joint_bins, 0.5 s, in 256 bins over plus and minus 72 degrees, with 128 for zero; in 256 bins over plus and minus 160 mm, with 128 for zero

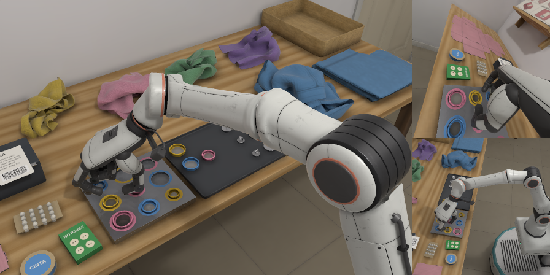R joints 5 23 88 21 60 -87, 706 60 820, 0 1 -100, 69 72 0, 24, tips 24 35 155, 24 98 156, 9 62 94, -14 60 82, -31 58 75. Torso joints 284. Camera 138 383 1529, 50 -57 -65, -74 -67 2

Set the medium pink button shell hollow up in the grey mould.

143 119 137 128 124 133 46 128 128 128 127 129 128 128 128 134 128 124 134 129 126 133 128
